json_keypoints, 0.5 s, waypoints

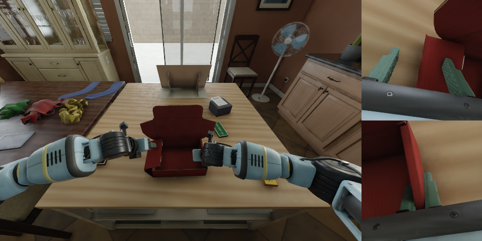R 539 -106 23, 52 1 -85, 4 -100 1, 9. L 539 163 90, 55 -19 -81, 3 -97 24, 72. Base. Head 0 42. Camera 203 0 559, 74 0 -67, 0 -100 0
{"right": {"points": [476.2, -107.2, 124.9, 538.3, -90.9, 22.4, 539.4, -120.2, 22.7]}, "left": {"points": [472.4, 185.3, 187.7, 540.3, 118.6, 101.5, 537.2, 207.5, 79.0]}, "base": [0.0, 0.0, 0.000], "head": [0.001, 0.733]}

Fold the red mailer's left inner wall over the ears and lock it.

{"right": {"points": [472.7, -107.9, 113.7, 536.8, -93.2, 12.4, 537.7, -121.0, 12.7]}, "left": {"points": [474.2, 155.3, 186.1, 541.1, 91.3, 97.0, 538.0, 181.0, 77.5]}, "head": [-0.001, 0.734]}
